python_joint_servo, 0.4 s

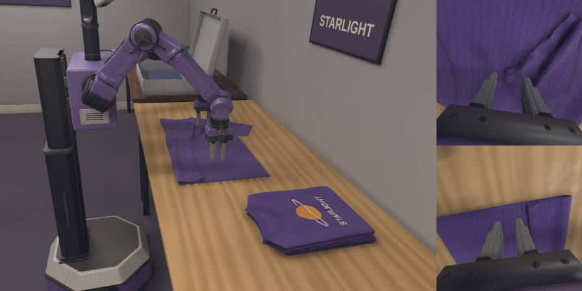R joints 149 14 -15 102 8 -52 -92, 481 -401 903, 0 0 -100, -100 0 0, 25. L joints 107 21 57 82 88 79 -60, 555 97 839, 0 1 -100, -100 1 0, 43. Torso joints 688. Base. Camera 118 -1516 1494, 28 86 -42, 96 -28 6
right.servo_j([2.609, 0.252, -0.267, 1.786, 0.136, -0.908, -1.613])
right.gripper.move(0.025)
left.servo_j([1.865, 0.362, 0.994, 1.431, 1.540, 1.382, -1.056])
left.gripper.move(0.043)
torso.move(0.688)
base.move(0.000, 0.000, 0.000)

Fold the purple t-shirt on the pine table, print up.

left.servo_j([1.829, 0.355, 0.987, 1.420, 1.529, 1.350, -1.038])
